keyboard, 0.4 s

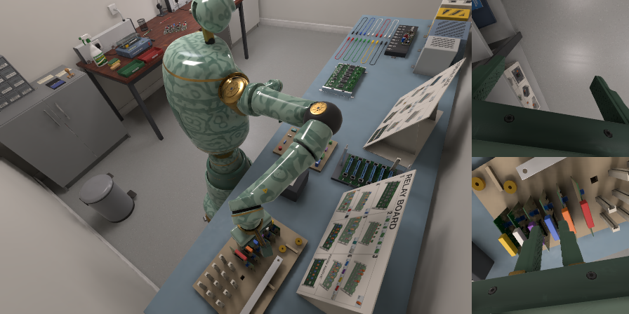R -50 714 258, 1 100 1, -77 1 -63, 22. L 96 991 1122, 0 100 0, -43 0 90, 110. Base. Camera 1697, -12 77 63, 99 15 0

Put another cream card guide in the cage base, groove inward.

R> a69 f28 s38 q9
